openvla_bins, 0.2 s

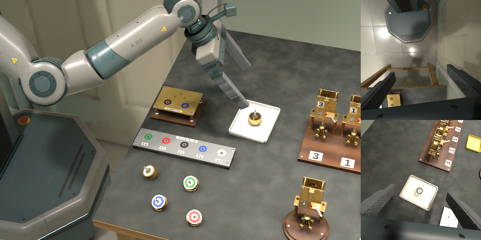R 152 -89 1449, 57 60 55, -10 72 -68, 128. L -258 -454 1558, 6 69 72, 22 -72 66, 128. Camera 1133, -6 -69 -72

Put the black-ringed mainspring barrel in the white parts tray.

126 126 126 128 128 128 255 128 128 128 128 128 128 255
